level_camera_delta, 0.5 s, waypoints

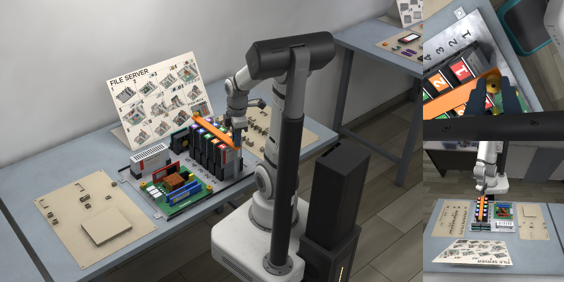R 74 1030 1396, 0 100 0, 25 0 -97, 19. Base. Camera 1208, -1 59 80, 100 1 0

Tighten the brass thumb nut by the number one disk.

R500500500500502500515 B500500500
